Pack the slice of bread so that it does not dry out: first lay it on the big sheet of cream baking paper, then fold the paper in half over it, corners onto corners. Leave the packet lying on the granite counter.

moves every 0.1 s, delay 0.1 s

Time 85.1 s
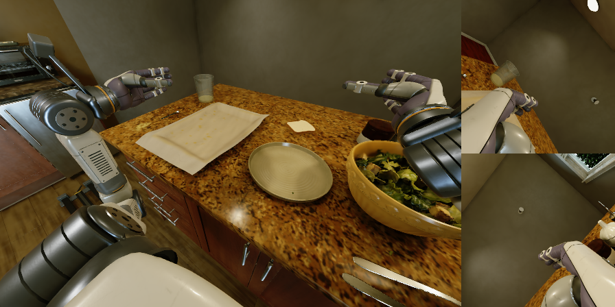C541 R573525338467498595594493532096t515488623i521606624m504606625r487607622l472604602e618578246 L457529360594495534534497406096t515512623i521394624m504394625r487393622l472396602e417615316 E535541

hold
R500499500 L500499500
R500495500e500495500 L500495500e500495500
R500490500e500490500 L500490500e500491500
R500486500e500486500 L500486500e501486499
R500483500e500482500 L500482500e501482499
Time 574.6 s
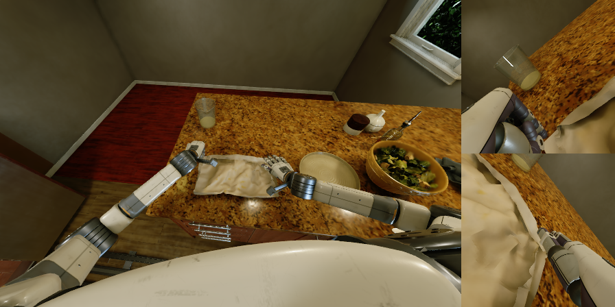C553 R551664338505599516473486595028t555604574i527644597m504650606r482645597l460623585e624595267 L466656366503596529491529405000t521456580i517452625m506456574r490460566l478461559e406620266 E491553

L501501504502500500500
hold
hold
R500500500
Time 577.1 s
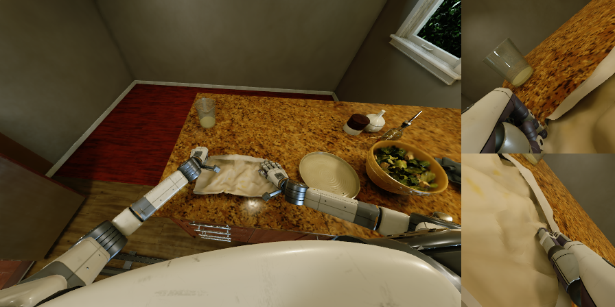C553 R549678338505598517473485595029t555604574i527644596m504653603r482645597l460623585e619604265 L467669367503595531491531405000t521456580i517452625m506456574r490460566l478461559e410623265 E491553

hold
R500503500498500499500m501502495
Rt499500500i499499501m501502495
Rt501499500m501502495
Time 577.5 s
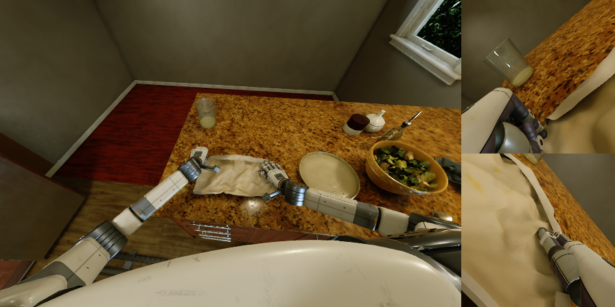C553 R549679338505598517473485595030t555604574i527644596m504655600r482645597l460623585e619604265 L467669367503595531491531405000t521456580i517452625m506456574r490460566l478461559e410623265 E491553

Rt501499501i499498502m501503494
Rm501503493
R500502501m501504492 L499502500
R501502502t502499500m500501496 L497502501
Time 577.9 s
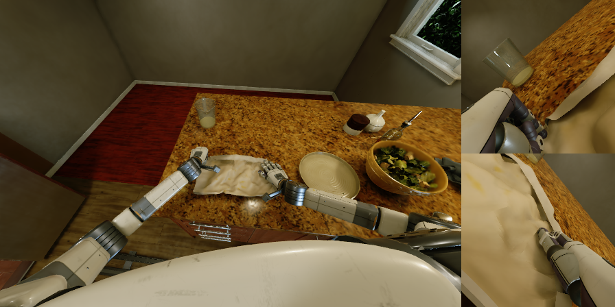C553 R549679338505598517473485595032t555604575i527644596m505658595r482645597l460623585e619604266 L467669367503595531491531405000t521456580i517452625m506456574r490460566l478461559e410623265 E491553

R501502504m499498503 L495502502
R502502504i500498503m499494510 L494502502
R502502504 L493502502
R502502505m500497505 L493502502
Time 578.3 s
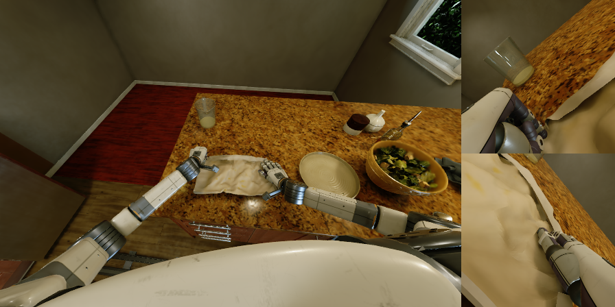C553 R549679340505598517473485595031t556604574i527644596m505656599r482645597l460623585e619604266 L465669368503595531491531405000t521456580i517452625m506456574r490460566l478461559e409623265 E491553

R502502505i499497503m500497504 L494502502
R502502504 L494502503
R502503504m499497503 L493502503
R503503504m499497503 L493502503
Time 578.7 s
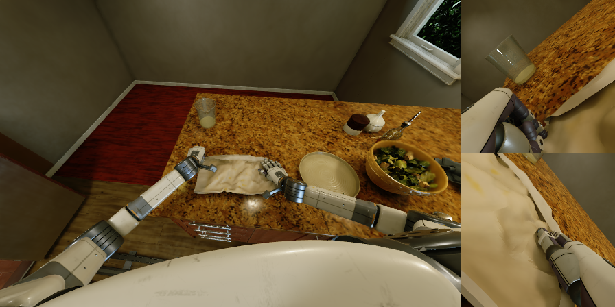C553 R550679341505598517472485595031t556603574i527643597m505655600r482645597l460623585e619604267 L463669368503595531491531405000t521456580i517453624m506456574r490460566l478461559e408622265 E491553

R503503504m499496504 L493502503
R503503504t500500501m499496504 L493502503
R502503504t499500500 L493502502
R502504504m499496504 L494502502i500499500
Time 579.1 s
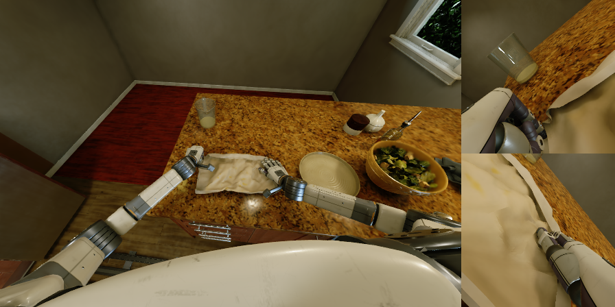C553 R550679343505598518472484595030t556603575i527643597m505654601r482645597l460623585e619604267 L460669369503595531491531405000t521456580i517453624m506456574r490460566l478461559e407622265 E491553

R503504505i498498502 L494502503
R503504505 L493502503
Rt500501500m499496505 L494502502i499497501
Li500499501
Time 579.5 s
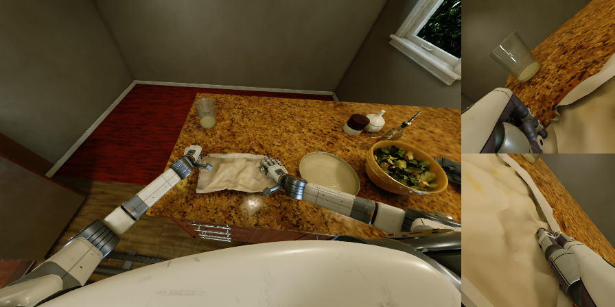C553 R550679344505598518472484595030t555604574i527643597m504654601r482645597l460623585e618604268 L458669370503595531491531405000t521456580i517452624m506456574r490460566l478461559e406621265 E491553

R502503501 Li499497501
Rm500495506 Li500501500
Ri499499503
Rt501499500
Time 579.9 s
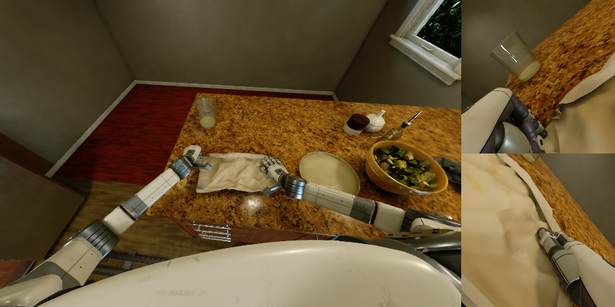C553 R551679345505598518472484595029t555604574i526643597m504654601r482645597l460623585e618604268 L458669370503595531491531405000t521456580i517451625m506456574r490460566l478461559e406621265 E491553

Li500501500
hold
Rm500494506
Ri500499501
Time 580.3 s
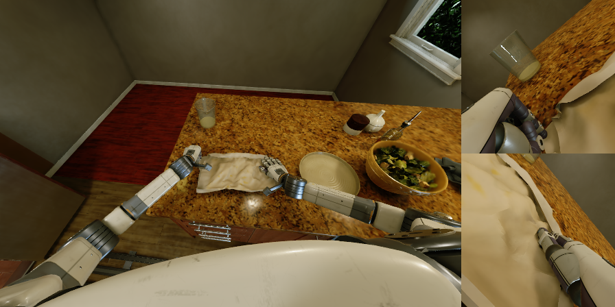C553 R551679345505598518472484595030t555604574i526643598m504654601r482645597l460623585e618604268 L458669370503595531491531405000t521456580i517453624m506456574r490460566l478461559e406621265 E491553

hold
hold
hold
R502499499m499494507
R502494499
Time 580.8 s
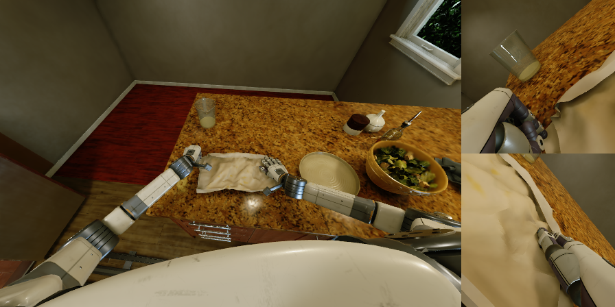C553 R551678344505598518473484595029t556604574i526643598m504653602r482645597l460623585e618604268 L458669370503595531491531405000t521456580i517453624m506456574r490460566l478461559e406621265 E491553

R501490500i500499500
R501487501497501500500i500501499m500497503
R502481502496503501500m500502498
R503476502494505503500m501505495 Li500499500
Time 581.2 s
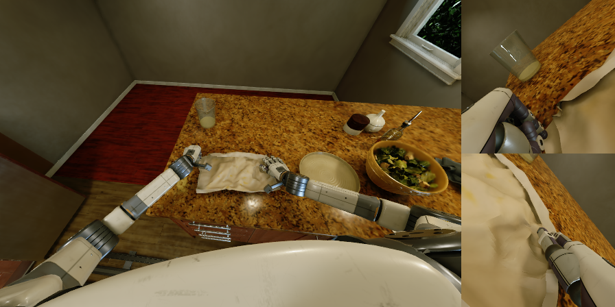C553 R551673344505599514475488596027t556603574i526644597m504649607r482645597l460623585e620600269 L458669370503595531491531405000t521456580i517453624m506456574r490460566l478461559e405621265 E491553

R503474502493506504500m501505495
R504474502492506503500 Li500498501
R505473503491506503500i500500499
R508472506489506502500 Li499497501
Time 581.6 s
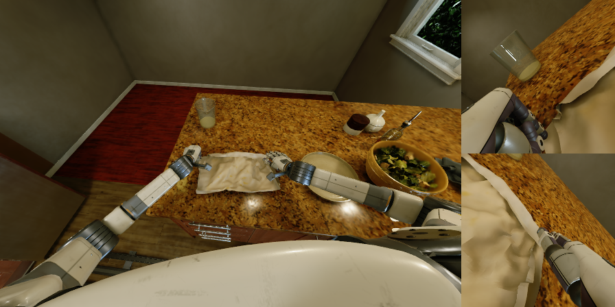C553 R553661345501600502484498599030t556603574i526643597m505654602r482645597l460623585e623594273 L458669370503595531491531405000t521456580i518453624m506456574r490460566l478461559e405621265 E491553

R511471510487507500500
R514471514485507499500
R515471515485507499500
R515471514485507499500i500500501e497487520
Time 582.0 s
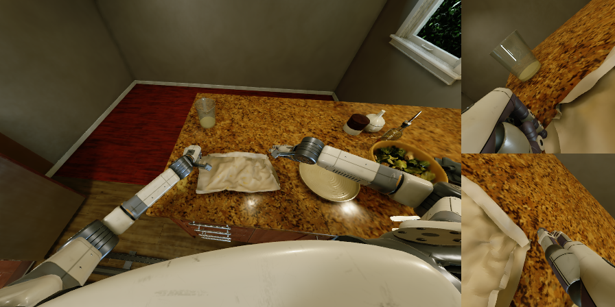C553 R559649349500598482494518598030t556603574i526644596m505654602r482645597l460623585e624588279 L458669370503595531491531405000t521456580i517452625m506456574r490460566l478461559e405621265 E491553

R513474511486507499500e495491519
R511478510488505499500
R506487506493503499500
R502495503497501500500
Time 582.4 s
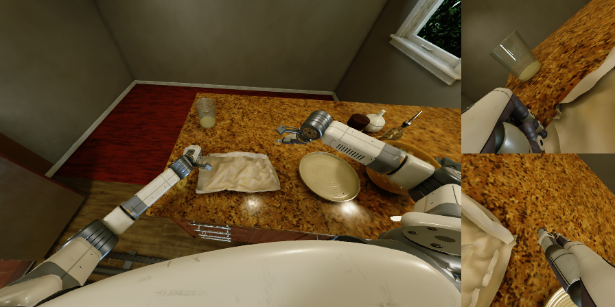C553 R563639352499594466502534594030t556603574i526644597m505654602r482645597l460623585e622585286 L458668370503595531491531405000t521456580i517452625m506456574r490460566l478461559e405621265 E491553

Ri500500499
hold
Ri500500499
hold
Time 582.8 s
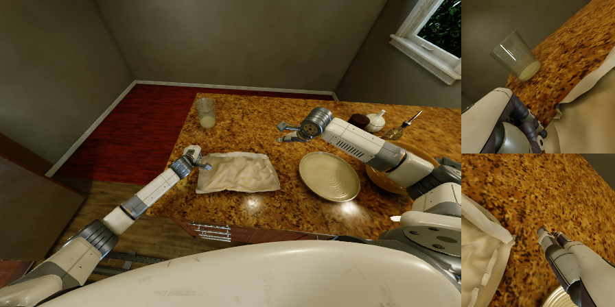C553 R563639352499594466502534594030t556603574i526643596m505654602r482645597l460623585e622585286 L458668370503595531491531405000t521456580i517452625m506456574r490460566l478461559e405621265 E491553

R500502501
hold
hold
hold
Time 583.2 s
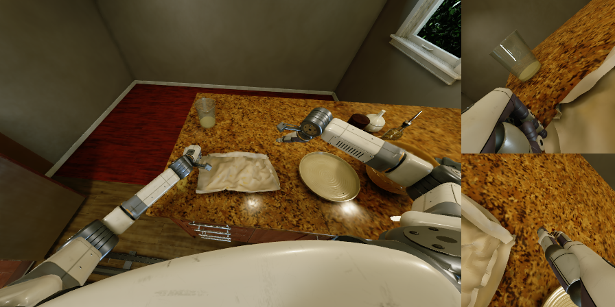C553 R563639352499594466502534594030t556603574i526643596m505654602r482645597l460623585e622585286 L458668370503595531491531405000t521456580i517452625m506456574r490460566l478461559e405621265 E491553

L500497500
L500492500
L500488500i500501500
L501486500499502500500
L501484499498507501500
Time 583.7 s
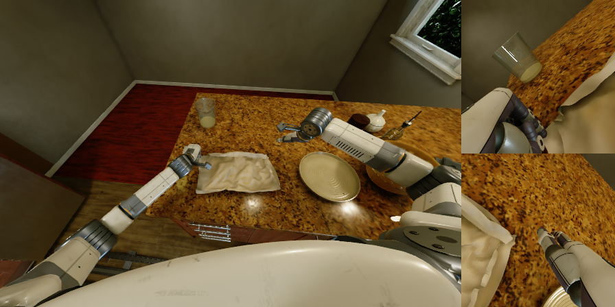C553 R563639352499594466502534594030t556603574i526643596m505654602r482645597l460623585e622585286 L458665369503595531491531405000t521456580i517452625m506456574r490460566l478461559e404620265 E491553

L502481499497512501500
L502481499495515501500
L502480498495515501500e478470518
L502480498495515501500e479469517
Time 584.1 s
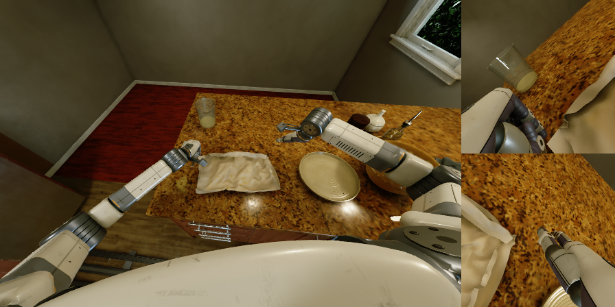C553 R563639352499594466502534594030t556603574i526643596m505654602r482645597l460623585e622585286 L459657369506597525474525407000t521456580i517452625m506456574r490460566l478461559e395610271 E491553

L502479498495516501500e483471516
L502481498495515501500e487474514
L502484498496512501500e491478512
L501491499498507500500
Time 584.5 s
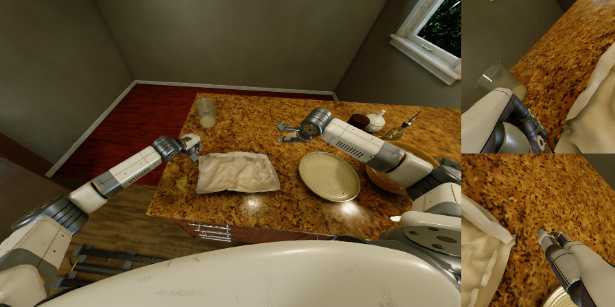C553 R563640352499594466502534594030t556603574i526643596m505654602r482645597l460623585e622585286 L460649367508598517454519413000t521456580i517452625m506456574r490460566l478461559e389599277 E491553

hold
hold
L500500500
hold
Lt500500508i499491502
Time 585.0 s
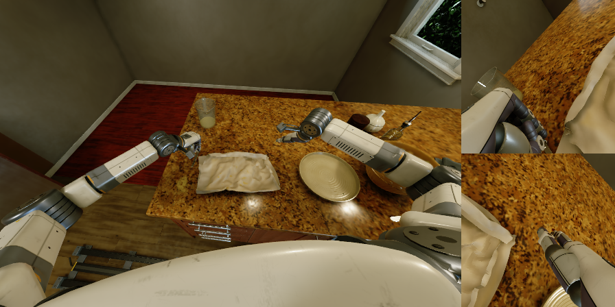C553 R563640352499594466502534594030t556603574i526643596m505654602r482645597l460623585e622586286 L460648367509598515451518415000t521456580i517452625m506456574r490460566l478461559e389598277 E491553

Lt498508529i498473504
Lt496533543i498455502
Lt495551533i499453497l501500500
Lt496545515i500468495
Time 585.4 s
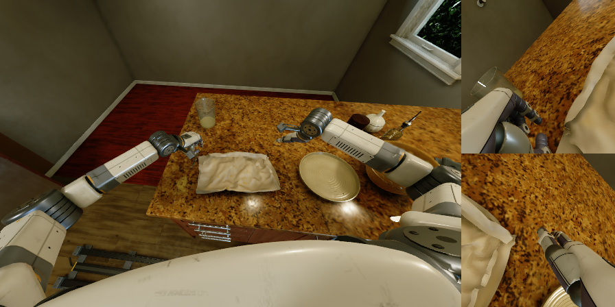C553 R563640352499594466502534594030t556603574i526643596m505654602r482645597l460623585e622586286 L460648367509598515451518415037t517484623i515409628m506456574r490460566l478461559e389598277 E491553

Lt498528500
hold
hold
R491509495503501500500
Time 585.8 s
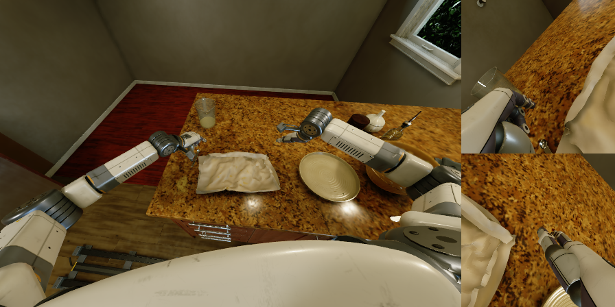C553 R563640352499594466502534594030t556603574i526643596m505654602r482645597l460623585e622586286 L460648367509598515451518415071t515511623i515394624m506456574r490460566l478461559e389598277 E491553

R482519490507501500500
R476525487508501500500
R474526486509501499500
R473528486509501499500
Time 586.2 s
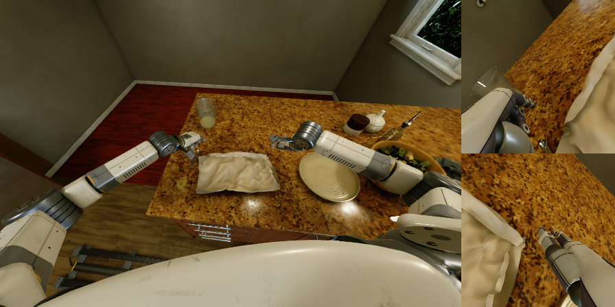C553 R554649348499597476504524597030t556603574i526643596m505654602r482645597l460623585e620591284 L460648367509598515451518415072t515512623i515394624m506456574r490460566l479461559e389598277 E491553

R474528486509501500500
R475527487509501500500
R476527487509501500500
R479524489507501500500
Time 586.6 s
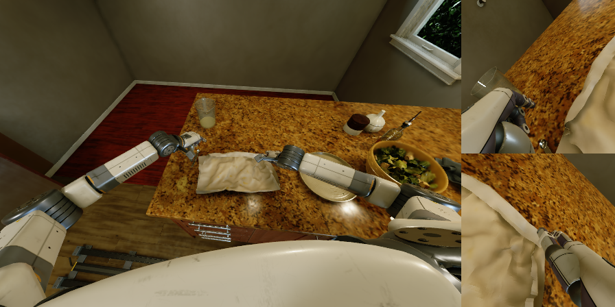C553 R543661343499599489505511599030t556603574i526643596m505654602r482645597l460623585e614601281 L460648367509598515451518415072t515512623i515394624m506456574r490460566l479461559e389598277 E491553

R483521491505502500500
R487519494504502499500
R490518495503502499500
R493516497502502500500
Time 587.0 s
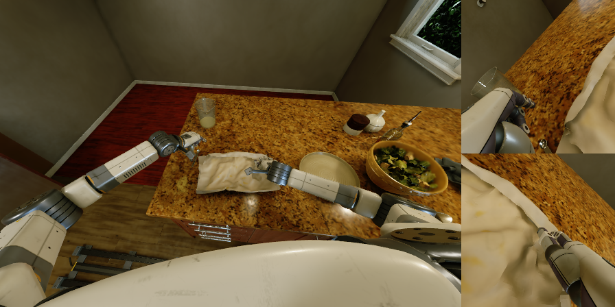C553 R537669340500600496508504600030t556603574i526643596m505654602r482645597l460623585e609609278 L460648367509598515451518415072t515512623i515394624m506456574r490460566l479461559e389598277 E491553

R495513498
R497511499
R499511498
R500508499i501500501m499498501
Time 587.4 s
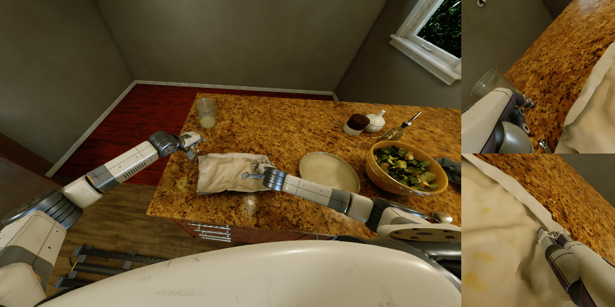C553 R536674340500600497509503600031t556603574i526644595m505656599r482645597l460623585e607612277 L460648367509598516451518415072t515512623i515394624m506456574r490460566l479461559e389598277 E491553

Ri501499502e501499503
Ri501498503
Rm499495505
R501502499t500501500i501498502m499495506
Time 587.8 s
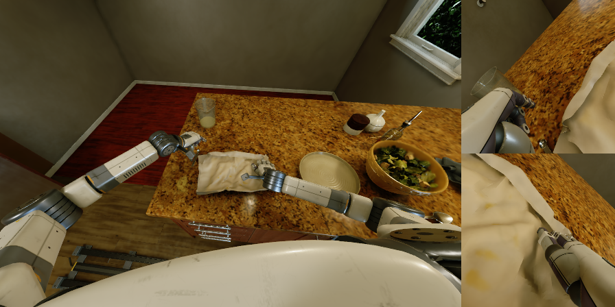C553 R536674340500600498509502600031t556603574i526644596m505656598r482645597l460623585e607611278 L460648367509598515451518415072t515512623i515394624m506456574r490460566l479461559e389598277 E491553

Rm499494507
Rm499494507
Rm499494508
Ri501499501m499493508
Rm499493509
Rm499493508
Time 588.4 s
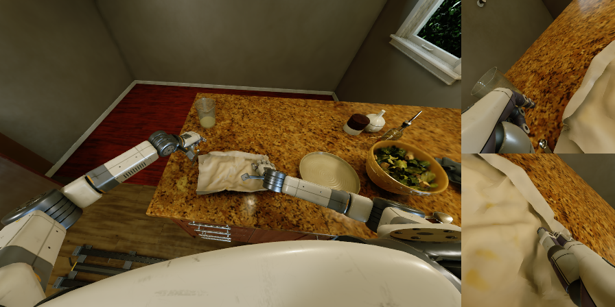C553 R536674340500600499509501600030t556604574i527643597m504655600r482645597l460623585e607611278 L460648367509598516451518415072t515512623i515394624m506456574r490460566l479461559e389598278 E491553

Rm499492509
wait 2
Rm499491509
Ri500501500 L502503502500497500500t500489501i500511502
Rm500491509 L506507504502492499500i500512502
L510511505503488499500t500486501i500513501
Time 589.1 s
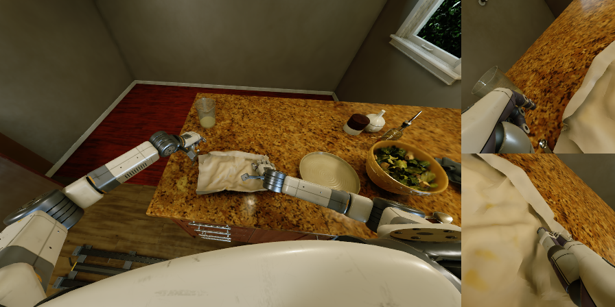C553 R536674340500600499509501600030t556604574i527644597m504654601r482645597l460623585e608611278 L461649368509598517455519413058t515503624i515404626m506456574r490460566l479461559e391601277 E491553

Ri500500499m500491509 L511513506504486499500t500488500i500511500
L510513506504485499500t500488500i500511500
Ri500500499 L509512505504486499500t500490500i500510500
Rm500491510 L507508504503490499500t500495500i500504500m500500499r500500499
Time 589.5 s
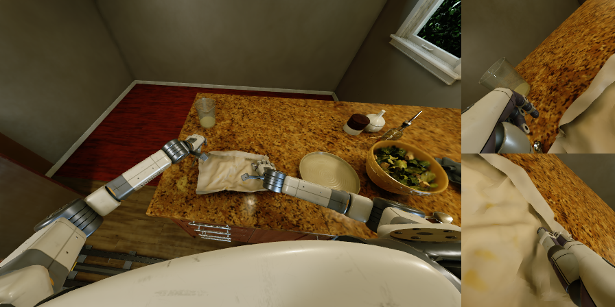C553 R536674340500600499509501600029t556604574i527643597m504654601r482645597l460623585e607611278 L465654370506597524474525407038t515489625i515417626m506456574r490460566l479461559e399611275 E491553

Li500503500m500500499r501500500
Lt500497500i500504500r500500499
Lt500490499i501512499m500500498r500500498l500500498
Lt500498500i500504500m500500501r499500500l501500500
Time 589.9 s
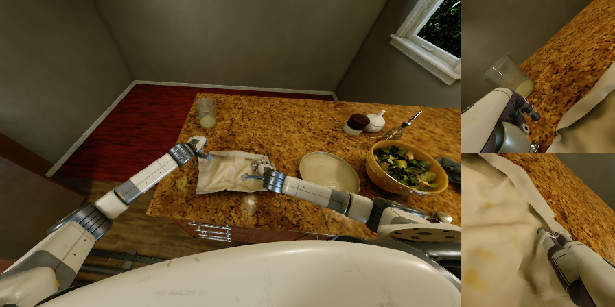C553 R536674340500600499509501600029t556604574i527643597m504654602r482645597l460623585e607611278 L466655371506597525478526406029t515484624i515424626m506456573r490460565l479461559e401613274 E491553

Lt500502500i500497500r500500501l500500501
Rm501490510
hold
L501503502499499500500t500497500i500503500
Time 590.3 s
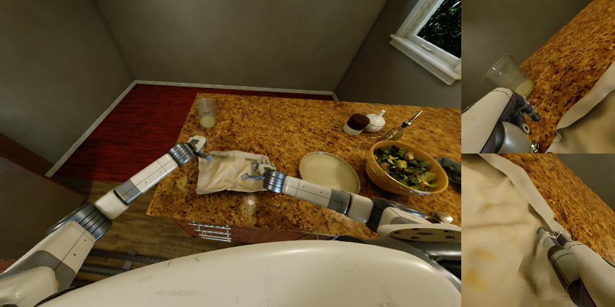C553 R536674340500600500509501600029t556604574i527643597m504654602r482645597l460623585e607611278 L466655371506597525478526406032t515486624i515421626m506456575r490460566l478461560e401612274 E491553

L501508504498499500500t500491499i500510499m500500498r500500499l501500499
L502511505497499501500t500495500i500505500m500500499r500501500l501500500
L503512505496498501500t500493499i500506499r500500499l500500499
L503511504496498501500t500502500i500499500m500500501r500500501l500500501
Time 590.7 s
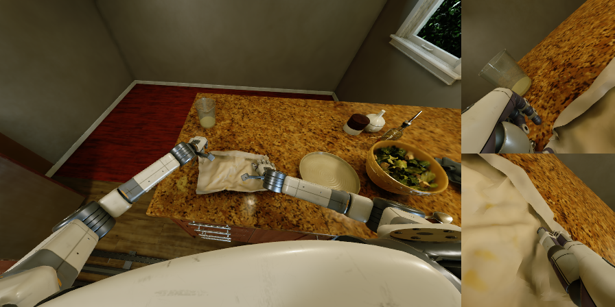C553 R536674340500600500509500600029t556604574i527643597m504653602r482645597l460623585e607611278 L466659372505598521480522405022t515479624i515428625m506456573r490460566l479461559e404613276 E491553

L501510504497498501500t500501500
L501509503
L501508502499499500500
L500508501498499500500l500500499
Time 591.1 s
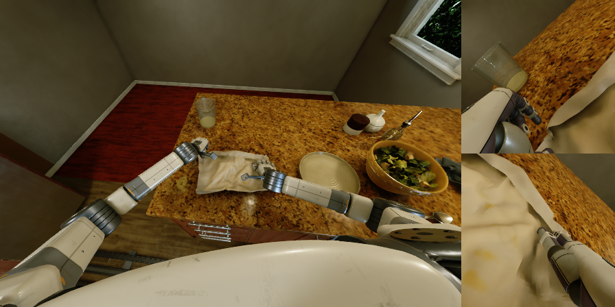C553 R536674340500600500509500600029t556604574i527643597m504653602r482645597l460623585e607611278 L467663373503598518482519403023t515480624i516427625m506456574r490460567l479461560e407614277 E491553

Rm500491509 L500507501
L501505501
L501503501
L500501501
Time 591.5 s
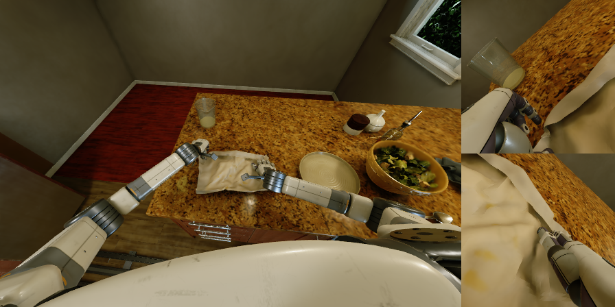C553 R536674340500600500509500600029t556604574i527643597m504653602r482645597l460623585e607611278 L467665373503598517482518403023t515480624i516427625m506456574r490460567l478461559e408614277 E491553

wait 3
Lt500496500i500504500
Rm501490509
Lt500496500
Lt500497500i500504500
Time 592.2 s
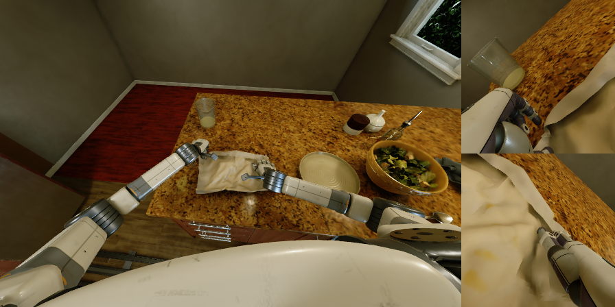C553 R536674340500600499509501600029t556604574i527643597m504653602r482645597l460623585e607611278 L467665373503598517482518403018t515477624i516430625m506456574r490460567l478461559e408614277 E491553

Lt500497500
Rm500491509 Lt500497500i500504500
Lt500497500i500504500
Lt500497500
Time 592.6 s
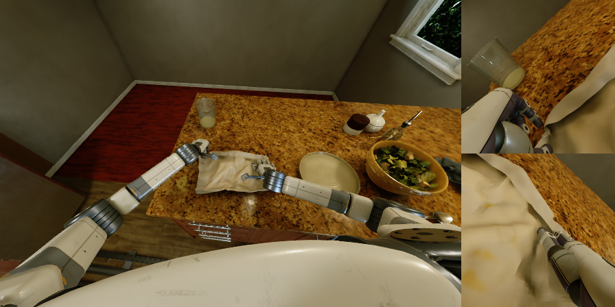C553 R536674340500600499509501600029t556604574i527643597m505653602r482645597l460623585e607611278 L467665373503598517482518403013t515473624i516434625m506456574r490460567l478461559e408614277 E491553

Lt500496500i500504500
Lt500502500i500504500
Li500504500
Li500504500
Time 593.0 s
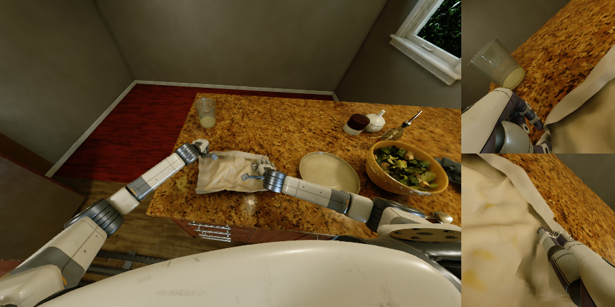C553 R536674340500600499509501600029t556604574i527643597m504653602r482645597l460623585e607611278 L467665373503598517482518403009t515472624i516439625m506456574r490460567l478461559e408614277 E491553

Li500504500
Li500504500
Li501505500
Rm500492510 Li501505500
